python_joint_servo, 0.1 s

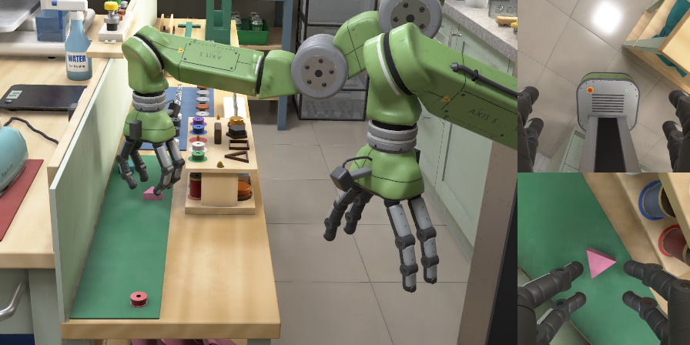R joints 45 10 32 55 140 119 -22, 416 -534 45, 0 0 -100, -45 89 0, 40, tips 18 -28 147, 18 28 146, -18 28 147, -18 -28 147. L joints -27 -34 78 69 120 147 -122, 387 38 162, 0 0 -100, 0 -100 0, 126, tips 18 74 147, 18 -74 147, -18 -74 147, -18 74 147. Torso joints 771. Base. Camera 1023 626 636, -55 -74 -40, -81 58 4
right.servo_j([0.787, 0.171, 0.550, 0.963, 2.439, 2.076, -0.391])
right.gripper.move(0.040)
right.move_thumb(0.018, -0.028, 0.147)
right.move_index(0.018, 0.028, 0.146)
right.move_middle(-0.018, 0.028, 0.147)
right.move_ring(-0.018, -0.028, 0.147)
left.servo_j([-0.479, -0.592, 1.353, 1.202, 2.099, 2.574, -2.135])
left.gripper.move(0.126)
left.move_thumb(0.018, 0.074, 0.147)
left.move_index(0.018, -0.074, 0.147)
left.move_middle(-0.018, -0.074, 0.147)
left.move_ring(-0.018, 0.074, 0.147)
torso.move(0.771)
base.move(0.000, 0.000, 0.000)

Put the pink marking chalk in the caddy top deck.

right.servo_j([0.788, 0.166, 0.544, 0.971, 2.448, 2.059, -0.379])
right.gripper.move(0.039)
right.move_middle(-0.018, 0.027, 0.147)
left.servo_j([-0.479, -0.591, 1.353, 1.201, 2.099, 2.574, -2.135])
